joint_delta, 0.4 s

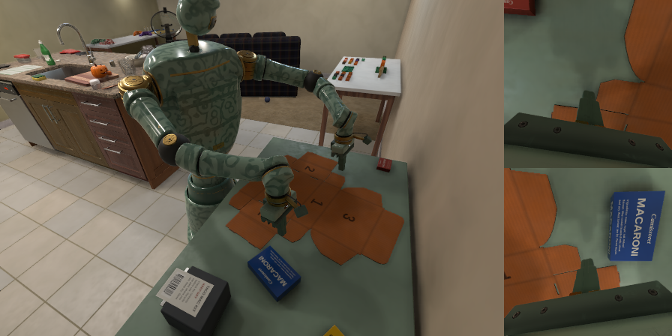R joints 83 10 -75 47 97 -98 -124, 657 -118 60, 12 2 -99, 17 -99 0, 0. L joints 81 46 -85 79 99 -88 -111, 584 317 29, 13 1 -99, 16 -99 1, 0. Torso joints 288. Base. Camera 960 -458 638, -62 50 -60, 65 76 -5

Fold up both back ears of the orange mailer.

R460474496442447573446500 L483493500489479523492500 B500500500
